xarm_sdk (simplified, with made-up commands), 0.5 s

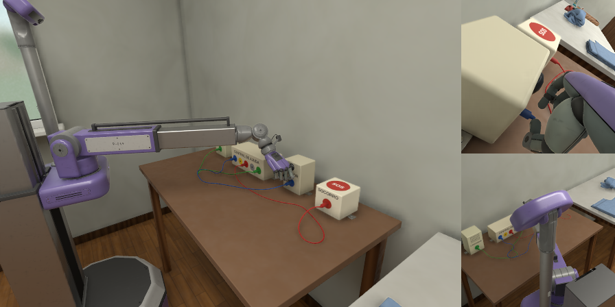R 830 -392 60, 15 2 -99, 10 -100 0, 4, tips 18 30 104, 18 65 105, 7 32 74, -8 29 68, -17 31 59. Base. Camera 247 -1191 549, 37 86 -34, 91 -41 -5
arm.set_servo_cartesian([829.8, -391.8, 60.2, -179.9, -8.8, 5.7])
arm.set_gripper_position(32)
arm.move_thumb(17.8, 30.0, 104.5)
arm.move_index(18.4, 64.6, 104.9)
arm.move_middle(6.9, 32.4, 74.2)
arm.move_ring(-8.1, 28.9, 68.2)
arm.move_little(-17.3, 30.7, 58.6)
base.move(0.0, 0.0, 0.0)

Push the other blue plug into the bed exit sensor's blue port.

arm.set_servo_cartesian([752.4, -385.7, 120.4, -179.9, -8.8, 5.7])
arm.set_gripper_position(248)
arm.move_thumb(16.0, 15.1, 106.6)
arm.move_index(16.1, 79.6, 106.0)
arm.move_middle(5.9, 36.0, 85.2)
arm.move_ring(-8.5, 31.1, 76.7)
arm.move_little(-17.6, 32.4, 66.5)
base.move(0.0, -0.1, 0.0)
